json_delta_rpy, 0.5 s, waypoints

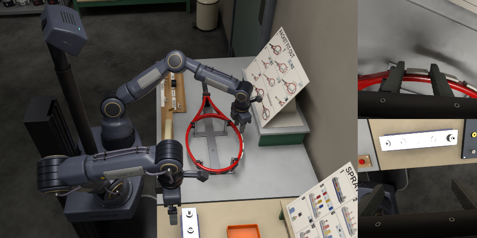R 307 -387 345, 0 0 -100, 0 -100 0, 110. L 629 141 79, 1 0 -100, 28 -96 0, 41. Base. Camera 322 -901 1231, 2 70 -72, 100 -5 -3

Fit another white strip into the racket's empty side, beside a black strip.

{"right": {"position": {"x": -0.1, "y": 0.0, "z": 0.0}, "rotation": {"roll": 0.0, "pitch": -0.1, "yaw": 0.0}}, "left": {"position": {"x": -12.5, "y": 13.8, "z": 41.1}, "rotation": {"roll": -0.1, "pitch": 0.6, "yaw": -1.0}, "grip": 0.40}, "base": {"forward": 0.1, "left": -0.1, "turn_left": 0.0}}
